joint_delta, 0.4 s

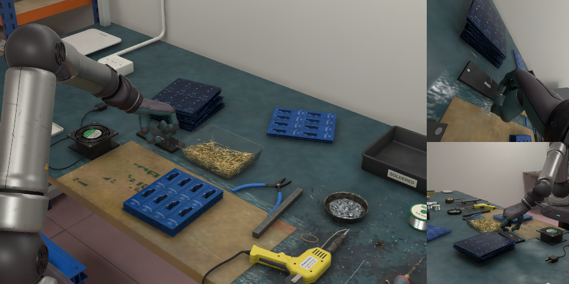R joints -36 41 -3 82 -54 49 70, 614 217 16, 2 -35 -94, 99 -14 7, 5, tips 18 33 107, 18 61 108, 7 43 74, -10 40 66, -22 39 59. Torso joints 474. Base. Camera -263 -746 821, 63 57 -53, 67 -74 -1

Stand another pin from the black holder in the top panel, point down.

R500500500500500500500495t500505500i501494500m500500500l500500500 B500500500
